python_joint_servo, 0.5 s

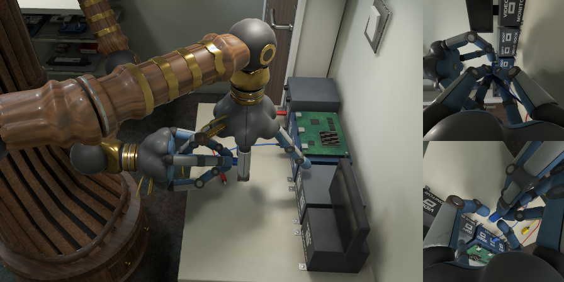R joints 36 82 -92 93 81 -88 -48, 729 -143 101, 1 0 -100, -27 96 0, 28, tips 0 -24 163, 138 0 164, 0 24 163, -135 0 167. L joints -14 26 -57 87 -66 -90 123, 691 -153 107, 95 29 -4, 18 -68 -71, 1, tips 0 9 179, 11 -1 180, 0 -12 181, -10 -1 181. Torso joints 337. Camera 834 -668 679, -23 69 -69, 95 31 0
right.servo_j([0.624, 1.430, -1.605, 1.616, 1.421, -1.536, -0.844])
right.gripper.move(0.028)
right.move_thumb(0.000, -0.024, 0.163)
right.move_index(0.138, 0.000, 0.164)
right.move_middle(0.000, 0.024, 0.163)
right.move_ring(-0.135, 0.000, 0.167)
left.servo_j([-0.247, 0.451, -0.991, 1.527, -1.157, -1.575, 2.154])
left.gripper.move(0.001)
left.move_thumb(0.000, 0.009, 0.179)
left.move_index(0.011, -0.001, 0.180)
left.move_middle(0.000, -0.012, 0.181)
left.move_ring(-0.010, -0.001, 0.181)
torso.move(0.337)

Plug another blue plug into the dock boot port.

right.servo_j([0.600, 1.442, -1.586, 1.575, 1.436, -1.550, -0.864])
right.gripper.move(0.029)
right.move_index(0.153, 0.000, 0.150)
right.move_ring(-0.143, 0.000, 0.160)
left.servo_j([-0.247, 0.451, -0.991, 1.526, -1.158, -1.574, 2.155])
left.gripper.move(0.000)
left.move_thumb(0.000, -0.003, 0.172)
left.move_index(-0.009, 0.000, 0.169)
left.move_middle(0.000, 0.010, 0.169)
left.move_ring(0.009, 0.000, 0.169)
